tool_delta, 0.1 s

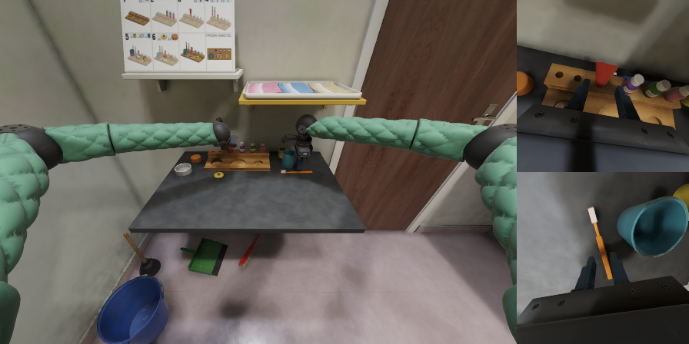R 197 459 712, -1 99 10, 0 -10 99, 26. L -157 407 821, 1 64 77, 100 0 -1, 46. Base. Head 0 34. Camera 510, 0 58 82, 100 0 0

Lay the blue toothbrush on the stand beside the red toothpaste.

R500500500500500500500 L499499498502499499500 B500500500
